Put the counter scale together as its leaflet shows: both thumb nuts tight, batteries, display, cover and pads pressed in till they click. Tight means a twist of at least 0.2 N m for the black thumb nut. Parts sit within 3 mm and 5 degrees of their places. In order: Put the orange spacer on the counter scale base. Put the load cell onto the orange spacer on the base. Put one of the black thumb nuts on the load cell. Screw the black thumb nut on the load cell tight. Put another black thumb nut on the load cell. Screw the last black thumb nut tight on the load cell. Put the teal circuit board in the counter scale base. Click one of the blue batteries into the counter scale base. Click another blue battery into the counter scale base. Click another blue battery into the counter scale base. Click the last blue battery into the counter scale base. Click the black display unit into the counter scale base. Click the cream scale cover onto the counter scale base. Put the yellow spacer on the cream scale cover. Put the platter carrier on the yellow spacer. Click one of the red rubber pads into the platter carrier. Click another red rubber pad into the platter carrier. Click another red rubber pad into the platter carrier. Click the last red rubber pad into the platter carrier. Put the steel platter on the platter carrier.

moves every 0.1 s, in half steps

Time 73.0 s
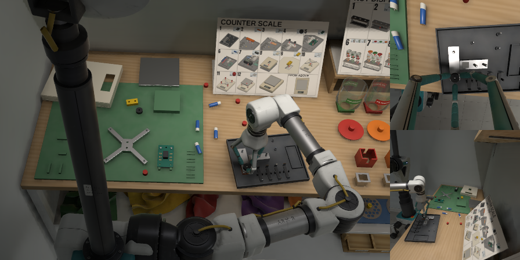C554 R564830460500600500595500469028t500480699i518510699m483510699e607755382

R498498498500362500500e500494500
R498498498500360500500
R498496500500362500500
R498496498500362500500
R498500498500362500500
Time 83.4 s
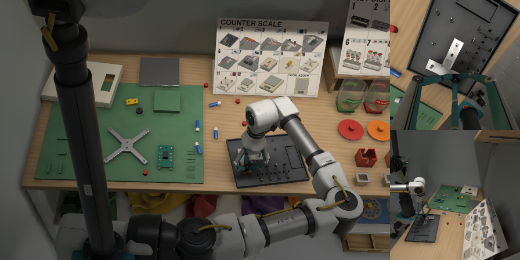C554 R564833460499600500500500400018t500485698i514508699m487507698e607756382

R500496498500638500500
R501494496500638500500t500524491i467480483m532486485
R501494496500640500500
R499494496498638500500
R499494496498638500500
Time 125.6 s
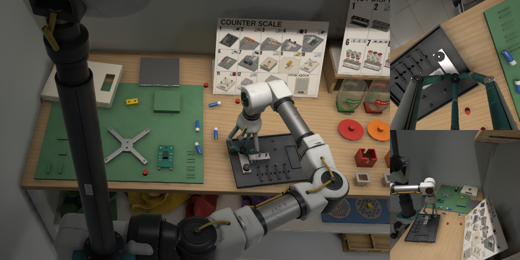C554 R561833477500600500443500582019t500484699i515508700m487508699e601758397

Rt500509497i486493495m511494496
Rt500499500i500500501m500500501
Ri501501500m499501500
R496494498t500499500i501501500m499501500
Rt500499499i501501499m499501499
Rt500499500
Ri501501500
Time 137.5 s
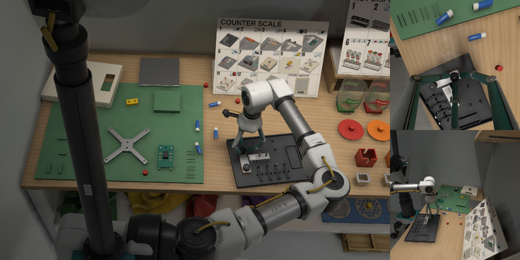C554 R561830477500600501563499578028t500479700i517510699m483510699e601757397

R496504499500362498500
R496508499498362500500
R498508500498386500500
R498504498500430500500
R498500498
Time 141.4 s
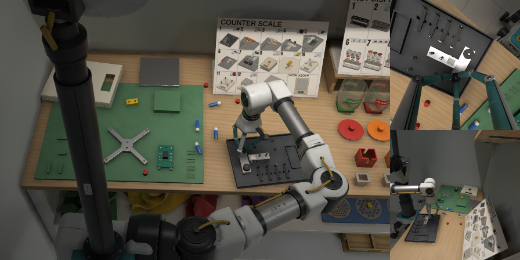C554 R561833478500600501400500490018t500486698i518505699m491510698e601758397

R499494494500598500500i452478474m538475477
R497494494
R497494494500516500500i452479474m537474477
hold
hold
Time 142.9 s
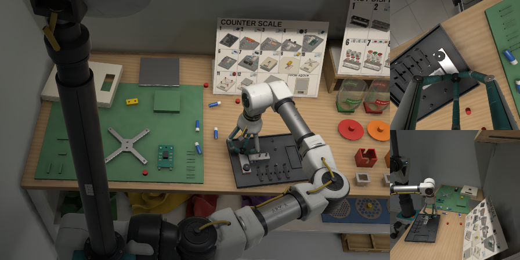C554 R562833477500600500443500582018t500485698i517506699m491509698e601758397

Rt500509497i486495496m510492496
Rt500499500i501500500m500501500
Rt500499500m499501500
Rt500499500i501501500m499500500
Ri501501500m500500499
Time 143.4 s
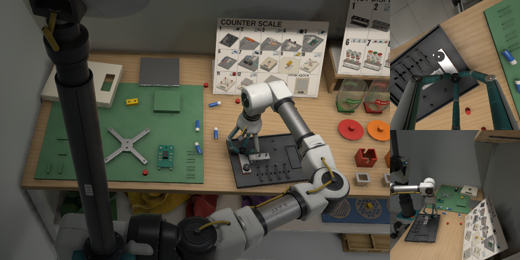C554 R561833477500600501443500582024t500482699i519507699m488511699e601758397

R496496498500492500500m500500499
R496492498500458500500t500500499
R496488498500420500500
R498486498500392498500m502500500
R498486498500382498500t500501500
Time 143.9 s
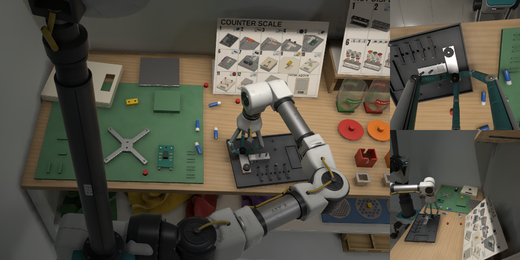C554 R561832477500600501412500547024t500482698i520507699m488511698e601758397

R500490498500380498500t500500501i499501500m497500501
R498494498500380500500t500499501i499502500m495500501e500494502
R498500498500378500500t500498501i499502500m495500501
R498502498500378498500
R498506498500378498500i499501500m498499500
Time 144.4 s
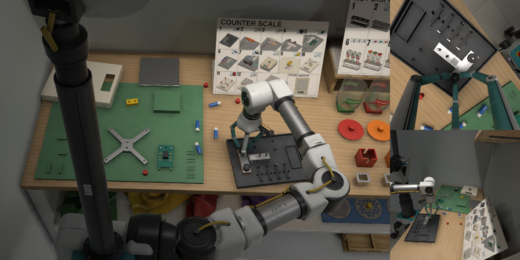C554 R561831477500600501409500459027t500480699i519509699m483511699e601757397

R498508498500386498500t500499500
R498506500500420500500
R498502500500458500500
hold
hold
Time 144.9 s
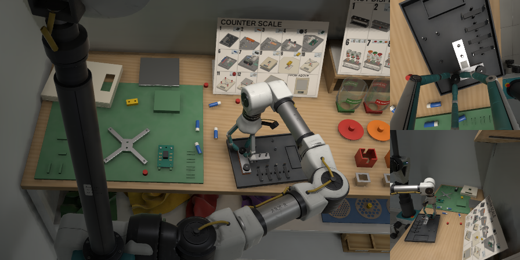C554 R561833477500600500436500424028t500479699i518510699m482510699e601758397

hold
R498498498500530500500t500502500i498499500m502499500
R498498498500558500500t500504500i496498500m504498500
R498498498500580500500i496498500m504498500
R498498498500580500500t500504500i496498500m504498500
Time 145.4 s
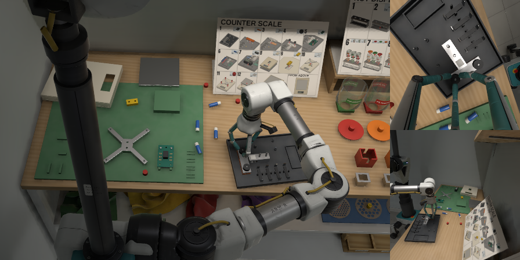C554 R561833477500600500414500449022t500483699i516508700m485510700e601758397

R498498498500558500500t500504500i500501500m500499500
Rt500501500i497501499m501498499
Rt500512496i480492493m517487493
Rt500524489i464482483m533478483
Rt500532485i455478476m542473476
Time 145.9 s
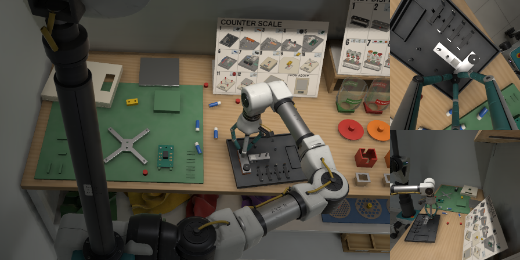C554 R561833477500600500406500466018t500486698i515505699m487510699e601759397

R496496499500504500500i457481477m540474477
R496496499500526500500t500527489i460484480m537474479e500494500
R496496499500550500500t500521492i466488485m530477484
R496494498502566500500t500525490i461486482m534474481
R496496498500574500500t500529488i455486478m536470478
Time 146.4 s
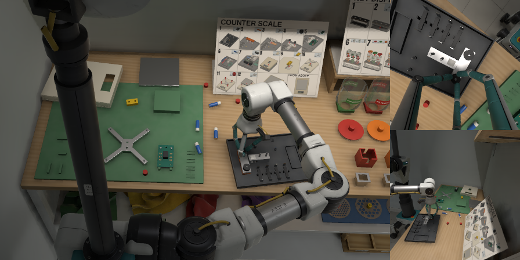C554 R562833477500600500400500494018t500487698i517501699m491513699e601758397

R496496498500576500500t500532485i450486474m537466475
R497494496500572500500i449490475m533464476
R495494493500550500500t500530486i449496476m529461477
R493492493500526500500t501528488i452505480m523457478
R493492495t501526490i453509482m519454480
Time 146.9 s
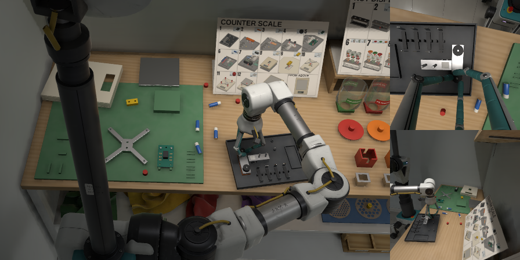C554 R562834477500600500405500533018t500489696i516491696m500518697e601759397

Rt501525490i453512483m515453481
Rt501524490i454515484m513451481
R494492497500504500500t501523491i456515485m512453482
R494492497500522500500t502522491m511454483
R494492497500544500500t502522491
R495492495500562500500t502522492
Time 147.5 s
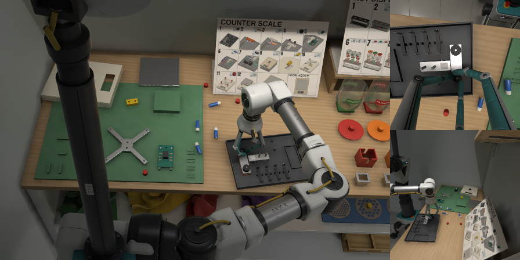C554 R562834478500600500410500543019t500489696i516490696m502518696e601759397

R493492495500568500500t502522491i457516486m509454484
R491492495500570500500t502519492m510459485
R490492497502566502500t502515494i469522493m507462488e500496502
R492492497502546502500t500512495i479510495m511479491
Rt500510497i482513497m506481494
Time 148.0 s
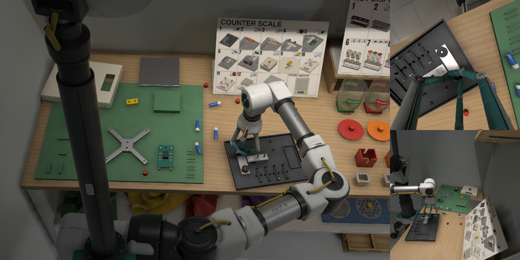C554 R562834477500600500440500580016t500493696i509481692m504514695e601758397

R492492497500508500500t500507498i485515499m502482496
Rt500505499i487516500m499483497
Rt500503499i490517501m497484498
Rt500502500i493515502m497488499
Rt500498501i497517503m494490501
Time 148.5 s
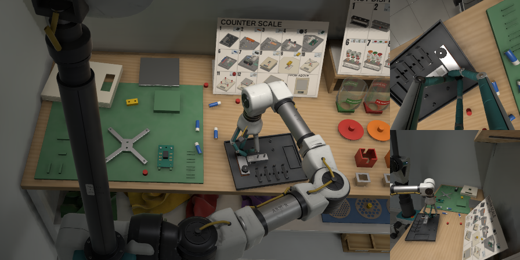C554 R562834477501600500443500582011t500494696i509483693m500510696e601758397

Rt500491502i504520505m490500502
Rt500486503i510523506m485503503
Rt500487503i512525507m486502503
R494496503i512527507
Rt500496501i513529507
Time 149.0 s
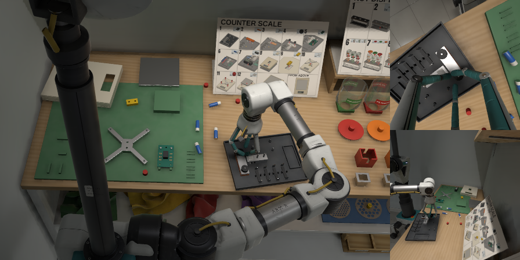C554 R562833476501600500443500582024t500483698i513488694m483510699e601758397

Rt500495501i514533507
Rt500494502i515536507
Rt500493502i515538507
R487500504502494500500i516541508
R482498500502460500500t500492502i516543508
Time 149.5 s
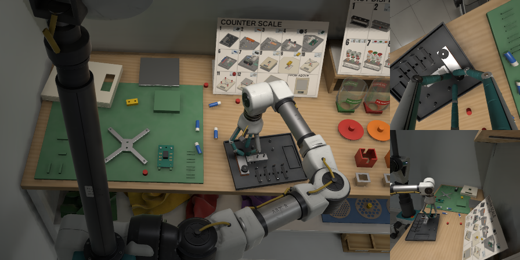C554 R562832476501600500441501581024t500483699i516491695m482510700e601758397

R475492493502420500500t500491502i517546507
R475490493502392502500t500491502i518548507
R487492494500382500500t500494501i502517500
R497490496500380500500t500499500i489482498
R501494496500380500500t500504499i486476498
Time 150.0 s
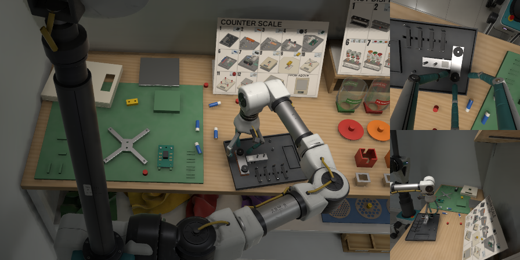C554 R559831476500600500401500513041t500474700i525524701m482510700e601758397

R500500498500378500500t500505499i491481498e500496500
R498504498500378498500t500504499
R498506498500378498500
R498508498500386498500i499499500
R498506498500420500500i499499500
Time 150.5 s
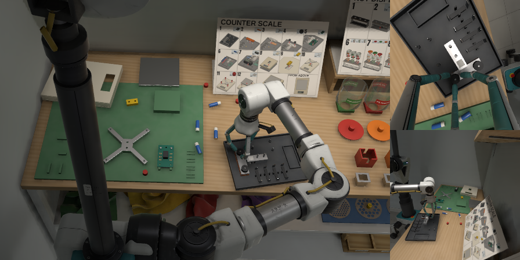C554 R559832475500600500423500437029t500479699i519511700m482510700e601758397

R498502498500458500500
hold
hold
hold
R498498498500530500500t500502500i497498500m503499500
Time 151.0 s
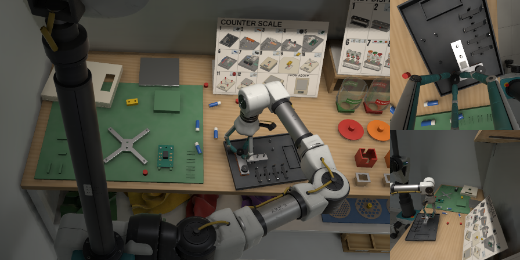C554 R559833475500600500435500424029t500479699i518510700m482510700e601758396

R498498498500558500500t500504500i496497500m505498500
R498498498500580500500t500504500i496497500m505497500
R498498500500580500500t500504500i495497500m500499499
R498498500502558500500t500504500i499500500m499499499
Rt500505498i491497497m509493497
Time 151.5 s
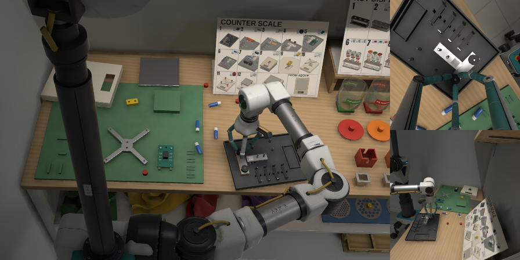C554 R559833475500600500407500464022t500485699i516506700m484511700e601759396

R498498500500510500500t500514494i477490490m524485491
Rt500522491i466484484m533480485
Rt500525490i462484482m536478482
R496496498500504500500t500527488i458483479m538475479
R496496498502526500500i459484479e502494496
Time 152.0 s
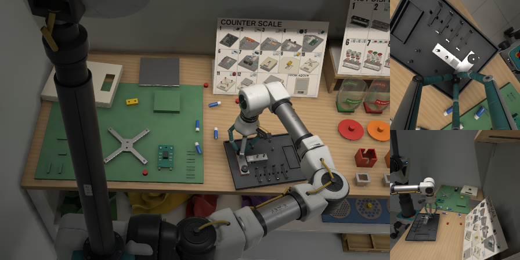C554 R559833475500600500406500467017t500487698i515504699m487511699e601759396

R496496498502550500500t500526489
R496496498500568500500t500528488i456485477m539472477
R496496498500574500500t500530487i452486476m539469476
R496496498500576500500t500531486i449488474m538466475
R497496496500574500500i448491474m534463476
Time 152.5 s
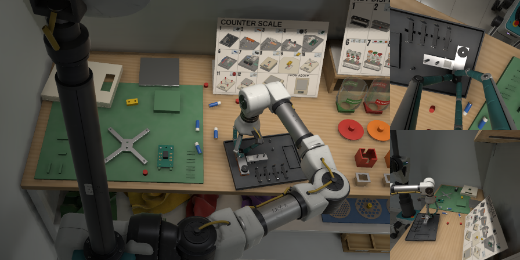C554 R560833476500600501402500517018t500488697i516495698m496517698e601758396

R495494493500552500500t500529487i449498477m529460477
R493494493500528500500t501527489i452505480m523457479
Rt501524490i454511483m517455481
Rt501521491i464520489m512452482
Rt501517494i476508493m505457488
